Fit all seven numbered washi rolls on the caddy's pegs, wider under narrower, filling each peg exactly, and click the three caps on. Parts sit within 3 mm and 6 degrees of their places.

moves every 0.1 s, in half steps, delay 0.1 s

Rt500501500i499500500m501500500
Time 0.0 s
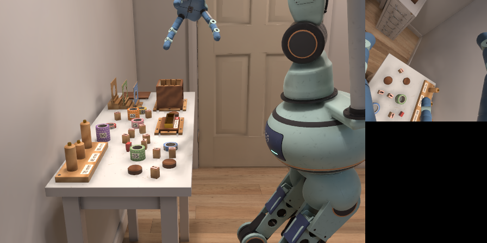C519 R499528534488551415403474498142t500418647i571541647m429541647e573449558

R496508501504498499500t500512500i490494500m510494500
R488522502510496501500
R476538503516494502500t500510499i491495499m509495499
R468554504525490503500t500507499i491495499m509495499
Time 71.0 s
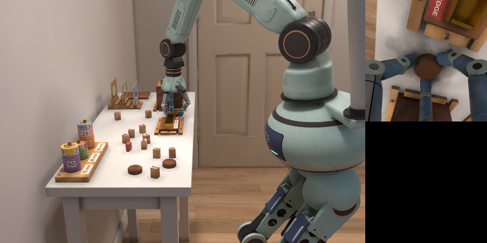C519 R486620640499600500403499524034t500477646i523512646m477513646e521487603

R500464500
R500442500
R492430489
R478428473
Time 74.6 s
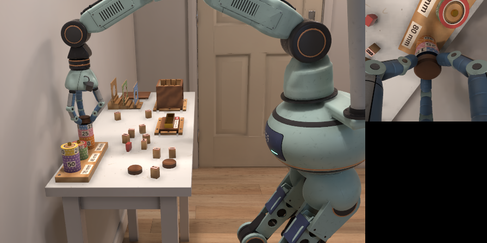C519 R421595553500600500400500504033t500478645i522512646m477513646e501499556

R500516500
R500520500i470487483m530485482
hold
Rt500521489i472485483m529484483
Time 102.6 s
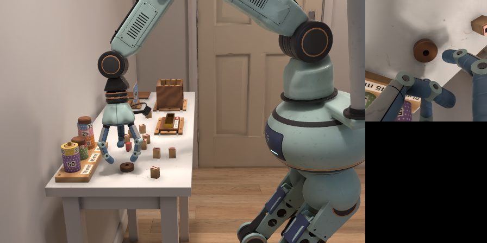C519 R452613519506596474506474404049t500529602i530517648m471517647e507490548

R495510497461498497500
R495510497461498497500
R498510498461498497500
R498510498462498499500
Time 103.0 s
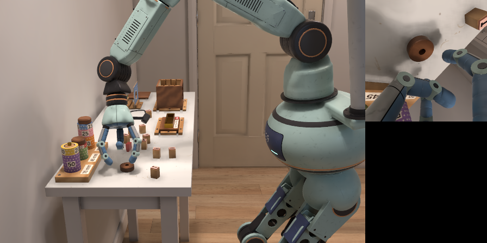C519 R452615518508586449507448415049t500529602i530517648m471517647e502496555

R497512496462498499500
R499514496461498497500
R498514498461498497500
R498514498464498499500
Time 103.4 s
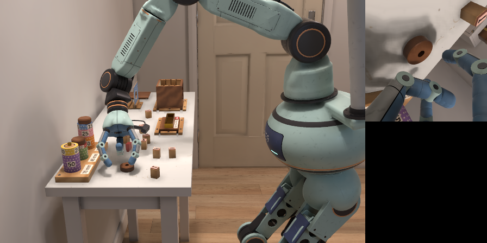C519 R451616517510570430507429430049t500529602i530517648m471517647e499504560

R500514498467500498500
R500512498473500498500
hold
R502502500496500501500
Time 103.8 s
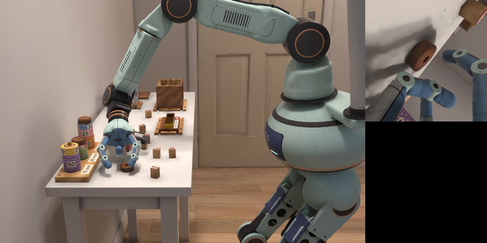C519 R451619516512551415507414450049t500529602i530517648m471517647e494517565

R502500500
hold
Ri503502499m496502499
hold
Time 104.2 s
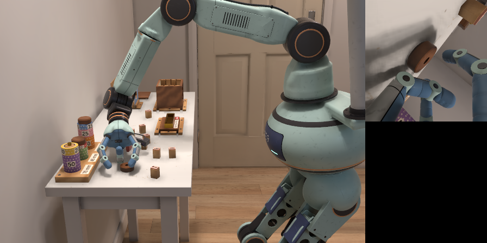C519 R451619516512550414507413450049t500529602i530517648m471517647e494517565

Ri503502499
Ri503501499m497502500
Ri502501500m498501500
hold
hold
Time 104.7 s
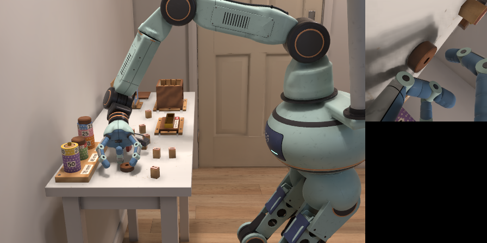C519 R451619516512550414507413450055t500529602i534519647m466520647e494517565

hold
hold
hold
R505492509510504501500
R511484519520508501500
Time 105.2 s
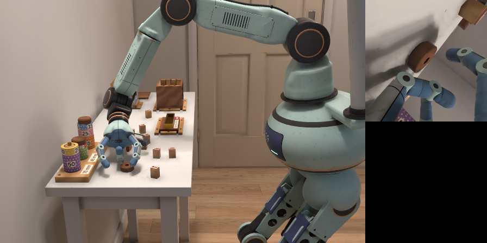C519 R451619516511551415507414450056t500529602i534520647m466520647e495514565

R514484528527510502500
R517492532529510502500
R516500530529510502500
R511508523524510501500
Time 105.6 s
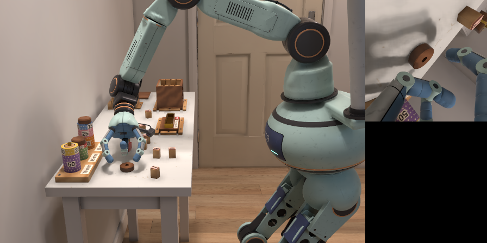C519 R454617522504567425504425434056t500529602i534520647m466520647e500501564

R506516511514506500500
R502522502
R500518500
R500512500
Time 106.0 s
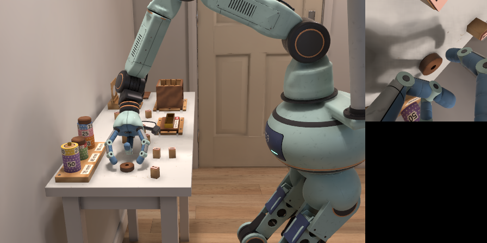C519 R455620525501573431501431427056t500529602i534520647m466520647e500501564

R500508500
hold
hold
hold
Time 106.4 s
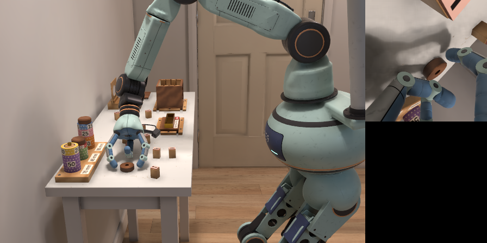C519 R455622525501573432501432427056t500529602i534520647m466520647e500502564

Ri495497502m505497502
hold
Ri495497502m505497502
Ri495497502m505497502
Ri495497501m505497501
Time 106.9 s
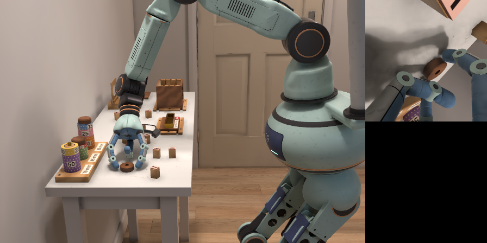C519 R455622525501573432501432427049t500529602i529517649m470517649e500502564

Ri495497501m505497501
Ri493496500m506497500
Ri494497500m505497501
Ri494497500m506498501
Ri493496500
Rm508497499
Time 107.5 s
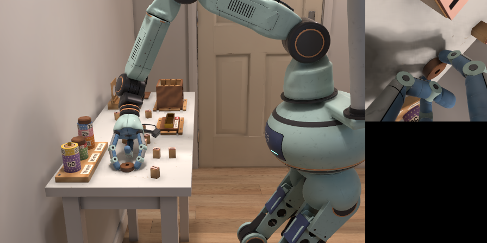C519 R455622525501573431501431427043t500529602i526515652m474514652e500502564

Ri492496499m508497499
hold
R500498498
R500490498
R500482498
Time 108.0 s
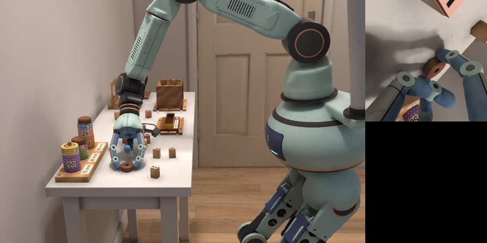C519 R455621525501573431501431427041t500529602i525512652m475513653e500501564

R500478500
R500484500
hold
R500500500
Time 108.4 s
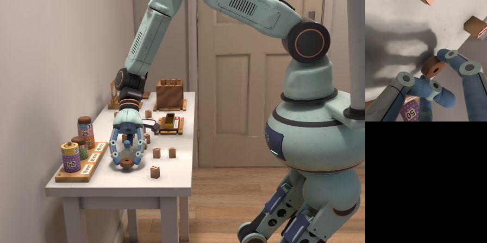C519 R455617525501573432501432427041t500529602i525512652m475513653e501499564

hold
R500500500502500500500
R500494500510500501500
R500490498518500501500
R502488498528498500500
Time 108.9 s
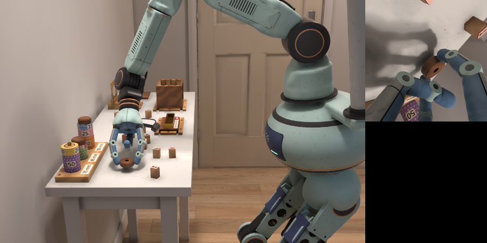C519 R455617525501576435502435424041t500529602i525512652m475513653e503496562

R500484498534498499500
R497484496536500501500
R497484496536500501500
R499486496536500501500
